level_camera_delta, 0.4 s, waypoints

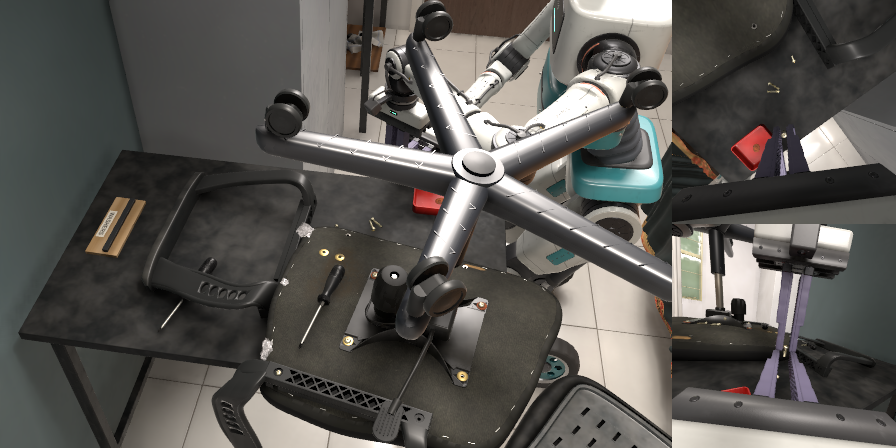R 149 1017 1156, -62 -1 -79, -79 0 62, 18. L 145 988 1151, 0 100 1, -79 -1 62, 11. Base. Camera 1845, 1 72 70, 100 -2 0

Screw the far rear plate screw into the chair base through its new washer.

R500500504500501500500 L512486469502499507496 B500500500
